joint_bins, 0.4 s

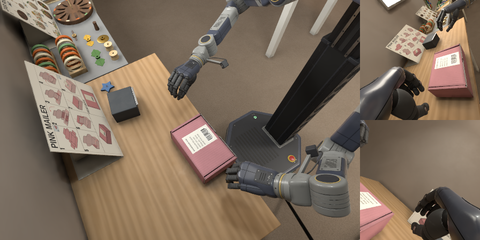R joints -87 -51 66 108 155 0 -110, 512 -189 151, 65 32 -69, 62 30 72, 22, tips 15 29 124, 21 65 125, 4 65 126, -12 66 121, -28 68 109. L joints 22 35 -8 93 51 -101 -48, 518 184 183, 12 -17 -98, -55 81 -21, 25, tips 15 -27 124, 20 -67 125, 4 -66 125, -12 -67 122, -28 -69 110. Torso joints 597. Base. Camera 728 247 832, -21 -44 -87, -87 50 -5

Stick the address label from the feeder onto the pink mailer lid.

done
